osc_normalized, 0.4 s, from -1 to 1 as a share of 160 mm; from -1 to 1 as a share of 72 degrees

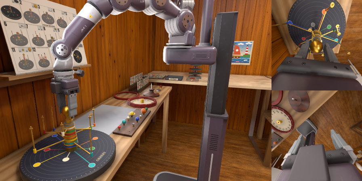R 177 -446 298, 0 0 -100, -47 -88 0, 94. L 409 563 196, 0 0 -100, -98 22 0, 51. Base. Camera -37 1040 426, 33 -91 -24, -94 -34 0

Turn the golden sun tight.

[0.000, 0.000, 0.000, 0.000, 0.000, 0.000, -1.00, 0.001, -0.002, 0.000, -0.005, -0.001, 0.646, -0.08, 0.000, 0.000, 0.000]
